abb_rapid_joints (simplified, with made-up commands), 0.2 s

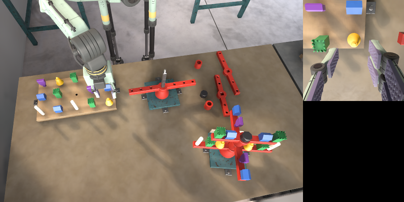R joints 62 114 -83 89 114 -97 27, 735 -125 113, 0 0 -100, -5 100 0, 46. Torso joints 585. Camera 1126 -23 776, -45 8 -89, 13 99 2
MoveAbsJ [62.1,113.7,-83.0,89.1,113.8,-96.6,27.1], v10, fine, tool0;
g_MoveTo 45.8;
Set_torso [584.8];

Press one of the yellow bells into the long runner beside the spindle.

MoveAbsJ [62.1,113.8,-83.0,89.2,113.7,-96.6,27.1], v10, fine, tool0;
